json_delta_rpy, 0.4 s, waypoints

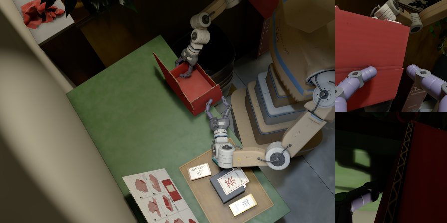R 534 -124 875, 56 31 -77, -51 86 -2, 3, tips 0 -12 143, 0 8 141. L 398 101 994, -13 -99 -4, -95 11 30, 41, tips 0 29 146, 0 -28 146. Base. Camera 511 689 2549, 7 -35 -93, -97 19 -14

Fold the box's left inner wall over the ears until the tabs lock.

{"right": {"position": {"x": -1.6, "y": -0.2, "z": -12.9}, "rotation": {"roll": -0.7, "pitch": 0.7, "yaw": 0.3}, "grip": 0.00, "thumb": {"thumb_x": 0.0, "thumb_y": 25.3, "thumb_z": -14.2}, "index": {"index_x": 0.0, "index_y": -32.6, "index_z": -21.2}}, "left": {"position": {"x": 7.9, "y": -0.8, "z": -10.1}, "rotation": {"roll": 5.4, "pitch": -15.3, "yaw": -6.8}, "grip": 0.36, "index": {"index_x": 0.0, "index_y": -3.9, "index_z": 1.0}}}
